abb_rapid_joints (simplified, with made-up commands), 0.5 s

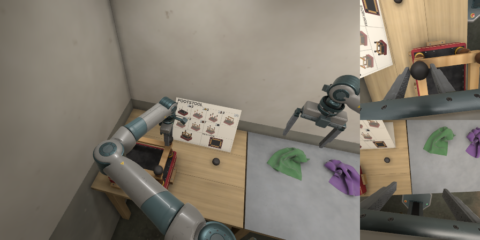R joints 113 9 -90 80 -69 97 -108, 603 32 516, 0 0 -100, 0 -100 0, 128. L joints 83 80 -87 94 -92 86 -64, 517 605 256, 0 0 -100, -98 -20 0, 56. Torso joints 840. Base. Camera -44 301 1176, 59 25 -76, 42 -91 3
T_ROB_R: MoveAbsJ [112.7,9.4,-89.9,79.8,-68.5,97.5,-108.2], v10, fine, tool0;
T_ROB_R: g_MoveTo 128.0;
T_ROB_L: MoveAbsJ [82.6,79.5,-86.9,94.0,-91.6,85.8,-63.8], v10, fine, tool0;
T_ROB_L: g_MoveTo 56.3;
Set_torso [840.0];
Set_base [0.0,0.0,0.0];

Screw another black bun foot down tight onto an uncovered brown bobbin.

T_ROB_L: MoveAbsJ [82.2,79.5,-86.3,94.1,-92.0,86.0,4.6], v10, fine, tool0;
Set_base [0.0,-0.1,0.0];
